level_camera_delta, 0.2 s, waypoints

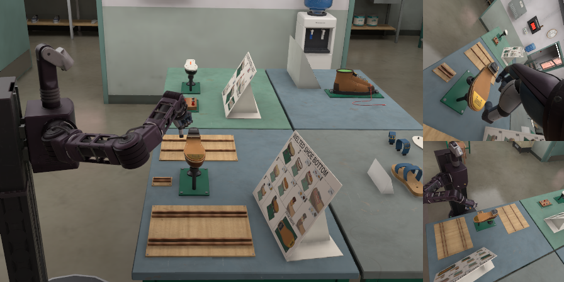R -90 705 1615, 22 97 10, -1 -10 99, 31, tips 12 9 91, 13 69 92, 5 37 62, -8 34 56, -18 33 50. Base. Camera 970, 1 41 91, 100 -2 0

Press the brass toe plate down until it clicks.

R486488494503500493501t499500500i500499500m500500500r500500499l500500500 B500500500
